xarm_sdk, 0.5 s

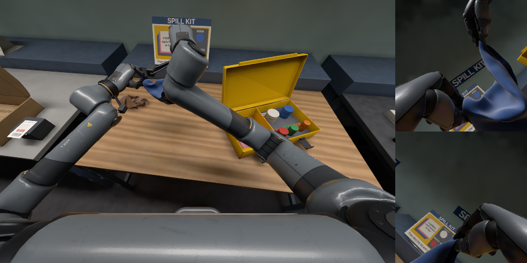R 611 68 444, 69 10 -71, 71 10 70, 0, tips 17 40 125, 24 53 125, 6 50 126, -14 43 56. L 614 223 334, 68 -33 -65, -58 29 -76, 0, tips 17 -36 124, 24 -52 126, 6 -49 125, -14 -42 56. Base. Head 0 55. Camera 122 0 660, 57 0 -82, 0 -100 0
right.set_servo_cartesian([611.3, 67.7, 444.3, 135.4, -0.2, 98.2])
right.set_gripper_position(0)
right.move_thumb(16.7, 40.0, 124.6)
right.move_index(24.0, 53.1, 125.4)
right.move_middle(5.6, 49.5, 125.9)
right.move_ring(-13.5, 42.6, 56.1)
left.set_servo_cartesian([614.0, 222.8, 334.0, -130.6, 0.4, -116.2])
left.set_gripper_position(0)
left.move_thumb(17.1, -36.0, 124.2)
left.move_index(23.9, -52.5, 125.5)
left.move_middle(5.6, -48.7, 125.4)
left.move_ring(-13.5, -42.4, 56.2)
base.move(0.0, 0.0, 0.0)
head.move(0.1, 55.1)

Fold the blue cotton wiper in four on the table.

right.set_servo_cartesian([611.7, 68.1, 447.6, 135.4, -0.2, 98.2])
right.move_thumb(18.7, 61.7, 116.1)
right.move_index(23.0, 42.2, 121.6)
right.move_middle(5.6, 39.2, 120.0)
right.move_ring(-13.4, 42.1, 56.4)
left.set_servo_cartesian([609.7, 225.8, 337.2, -130.6, 0.4, -116.2])
left.set_gripper_position(390)
left.move_thumb(17.1, -16.3, 123.3)
left.move_index(26.5, -76.4, 125.0)
left.move_middle(5.6, -77.3, 124.1)
left.move_ring(-13.3, -40.8, 66.8)
